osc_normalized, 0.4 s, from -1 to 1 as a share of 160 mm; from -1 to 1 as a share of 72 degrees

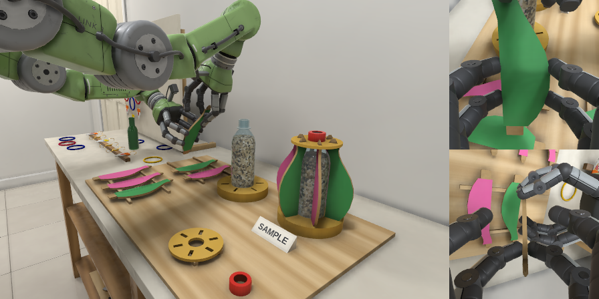R 564 -11 950, -2 51 -86, -2 86 51, 52, tips 18 -37 147, 18 31 147, -18 9 143, -18 -8 143. L 567 34 882, 3 -86 -50, -100 -3 0, 38, tips 19 27 146, 18 -27 146, -18 -27 146, -18 27 146. Base. Camera 35 -583 1066, 71 65 -27, 67 -74 1

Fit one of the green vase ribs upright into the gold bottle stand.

[0.000, 0.000, 0.000, 0.000, 0.000, 0.000, 0.07, 0.000, 0.000, 0.000, 0.000, 0.016, 0.000, 0.000, -0.030, -0.022, 0.000, 0.034, -0.024, 0.000, 0.000, 0.000, 0.000, 0.000, 0.000, 0.36, 0.001, 0.163, 0.059, 0.000, -0.225, 0.093, 0.000, -0.222, 0.089, 0.000, 0.224, 0.092, 0.000, 0.000, 0.000]
